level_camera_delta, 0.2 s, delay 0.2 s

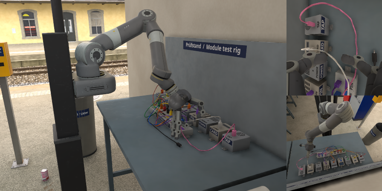R 239 435 1017, 59 80 -14, -79 54 -29, 30, tips 0 -28 158, 30 123 158, 0 26 160, -30 124 157. Base. Camera 554, -1 28 96, 100 3 0

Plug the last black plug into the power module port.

R468482494480494514485t500508496i500500500m500488496r500499501 B500500500
